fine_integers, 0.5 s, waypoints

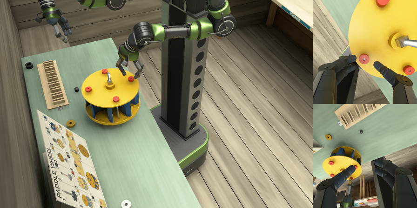R 446 -201 333, -27 22 -94, -64 -77 0, 44, tips 0 -31 146, 12 30 147, -12 30 147. L 304 87 216, 0 1 -100, 59 -81 0, 40, tips 0 29 145, 12 -28 147, -12 -28 147. Base. Camera 978 1082 1230, -45 -54 -71, -77 64 -1
44622,-20066,33341,-28015,10216,5009,4380,0,-3076,14581,1152,3017,14675,-1151,3012,14713,30450,8726,21553,-29814,-9737,-4,3982,0,2889,14541,1151,-2791,14661,-1152,-2815,14662,0,0,0

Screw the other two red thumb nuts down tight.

44777,-20022,33256,-28032,10218,5011,4437,0,-3094,14585,1151,3010,14681,-1152,3020,14707,30675,8795,21488,-29819,-9724,4,3950,0,2874,14582,1152,-2760,14684,-1151,-2805,14668,-8,10,-1
